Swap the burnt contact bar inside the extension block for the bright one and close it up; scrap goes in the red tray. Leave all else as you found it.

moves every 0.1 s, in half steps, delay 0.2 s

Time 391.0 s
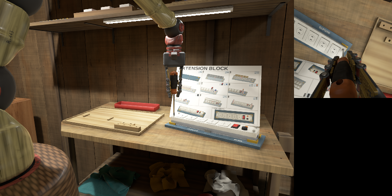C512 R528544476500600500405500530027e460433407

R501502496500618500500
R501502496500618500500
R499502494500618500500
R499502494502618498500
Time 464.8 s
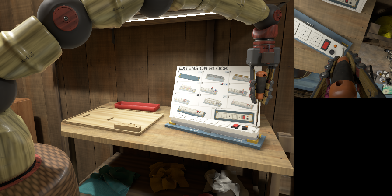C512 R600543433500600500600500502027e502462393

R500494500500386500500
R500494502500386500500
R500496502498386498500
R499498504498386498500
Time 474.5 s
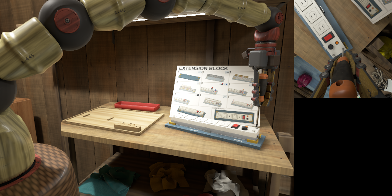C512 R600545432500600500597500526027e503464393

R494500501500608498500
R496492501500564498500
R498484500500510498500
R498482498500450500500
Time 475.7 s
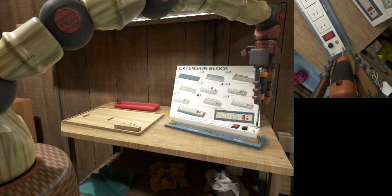C512 R601543433500600500585500552027e503464393

R497496503498384498500
R497494503498384500500
R497496503500386500500
R497498503500386500500
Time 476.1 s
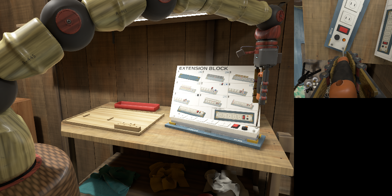C512 R601543433500600500505500600027e503465394

R495496503500386500500
R491494504498384500500
R491494504500384500500
R491494502500386500500
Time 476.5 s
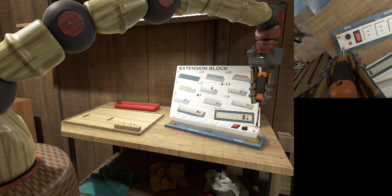C512 R601543434499600501428499569027e504466394

R492496500500386498500
R492496500500384498500
R490494500500384500500
R490496498500386500500
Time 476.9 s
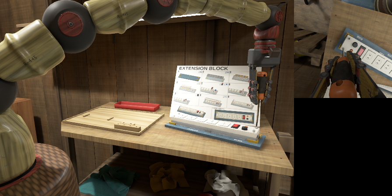C512 R601543435499600500401500489027e503465394

R490498498500394500500
R492496498500432500500
hold
hold
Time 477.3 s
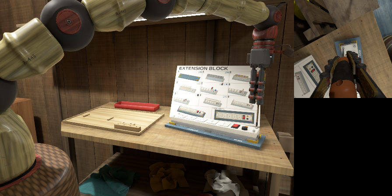C512 R599543435499600500438499421027e503464394

hold
R497504497
R497512497500506498500
R498510500500542500500
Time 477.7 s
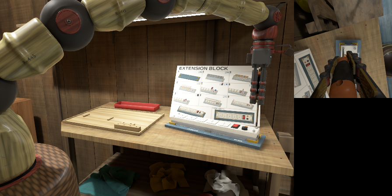C512 R599544435499600500441499419027e503464394

R500500502500584500500
R500500500500604500500
R500500500500606500500
R500500498500606500500
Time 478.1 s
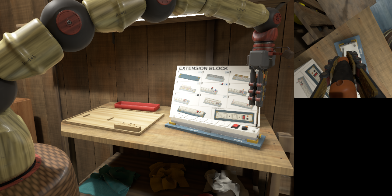C512 R600545435499600500409499458027e503465395

R500500498500608500500
R500500498500608498500
R498500498500608498500
R499500496500608498500
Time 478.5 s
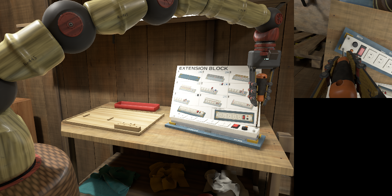C512 R601545435499600500407499536027e504467395

R499500496502608500500
R499500496502606500500
R497500495500606498500
R495500495500608498500
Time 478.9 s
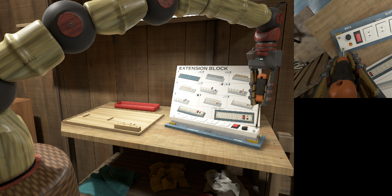C512 R602545434499600500460499592027e504467394

R495500495500608498500
R495500495502608498500
R495500497502608498500
R495500497500608498500
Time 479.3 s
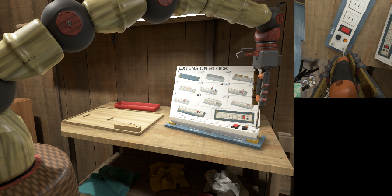C512 R601545433500600500538500592027e504465394

R494500499500608498500
R494500499500608498500
R494500499500606498500
R494500499500606498500
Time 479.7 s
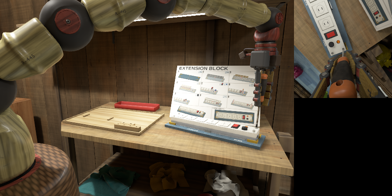C512 R600545433500600500593500537027e503464394

R492500500500608498500
R494500501500608498500
R494500501500600498500
R496500501500564498500
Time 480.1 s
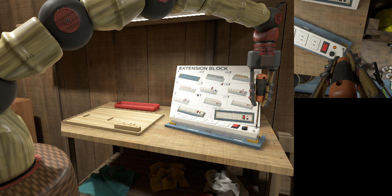C512 R599545433500600500591500460027e502463394

R496500499
hold
hold
R496500499500538498500
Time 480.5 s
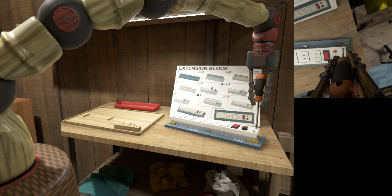C512 R599545433500600500577500436027e502463394

R496500501500570498500
R498500502498554500500
R498500500
hold
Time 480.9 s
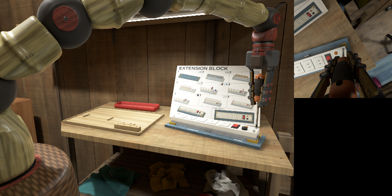C512 R599545433500600500553500415027e502463394

R497500497500502498500
hold
R497500497500500498500
R497500497498488498500
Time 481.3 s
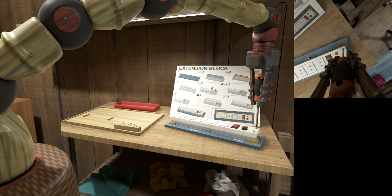C512 R599545433499600500552500414027e502463394

R498500498498478498500
R498500498498484500500
R498500498500494500500
hold
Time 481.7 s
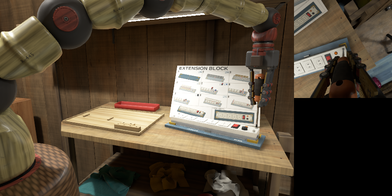C512 R599545433500600500560500420027e502463394

hold
R496494499
R496488499
R496482499
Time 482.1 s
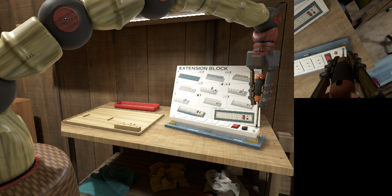C512 R599545433499600500561500420027e502463394

R497480497
R494486499
hold
hold
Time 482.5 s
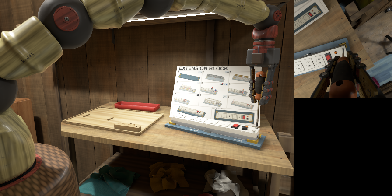C512 R599542433500600500561500420027e502462393

hold
R498498498500454500500
R499500496500408500500
R499500496500390498500
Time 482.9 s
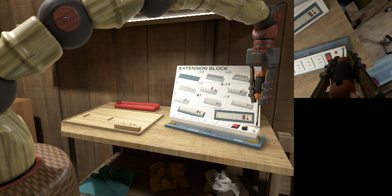C512 R599543433500600500571500429027e502462393

R499496496500390498500
R501494496500392500500
R500496498498392500500
R502498500498390500500
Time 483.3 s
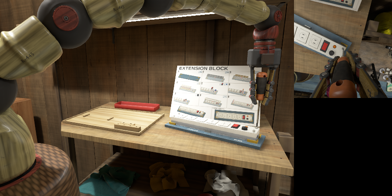C512 R600543432500600500600500493027e502462393

R500494502500398500500
R498494500500436500500
hold
R494496499500496500500
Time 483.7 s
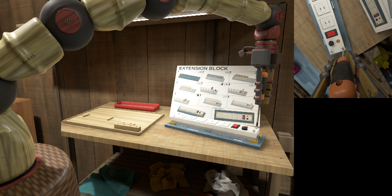C512 R601543433500600500575500566027e503464393

R496496499
R496496499
hold
hold
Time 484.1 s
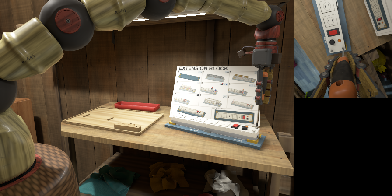C512 R601543433500600500574500567027e503464393

R494504499
R494512499500506500500
R492508498500540500500
R492500498500576498500
R492500498500592498500
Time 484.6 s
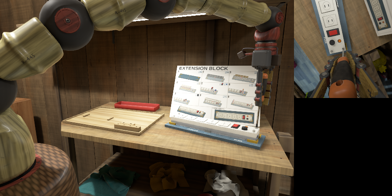C512 R601545432500600500578500563027e503464393

R494500501500592500500
R498496500500468500500
hold
hold
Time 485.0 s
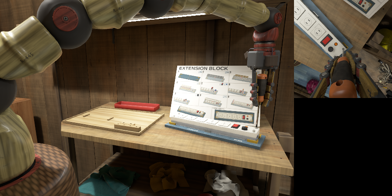C512 R600545432500600500599500511027e502463393

hold
hold
R494498499500544500500
R492500500500584500500
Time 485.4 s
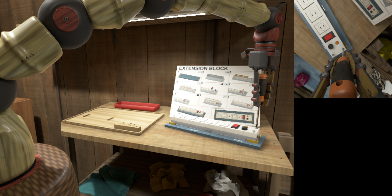C512 R600545432500600500592499540027e502463393

R494500501500564500500
R496500499500524500500
R496500499500506500500
hold
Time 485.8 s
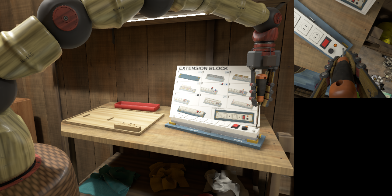C512 R600545432500600500600500502027e502462393

hold
R496500499500486500500
R496500499500474500500
R496500499500480500500
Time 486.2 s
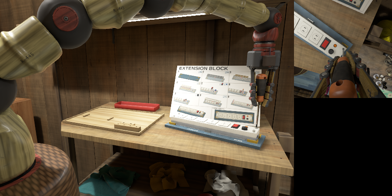C512 R600545432500600500600500501027e502463393

hold
R496500499500496500500
hold
hold
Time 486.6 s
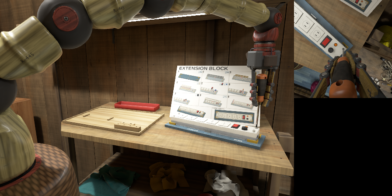C512 R600545432500600500599500512027e502463393

R496494499
R496488499
R496482499
R496478499
hold
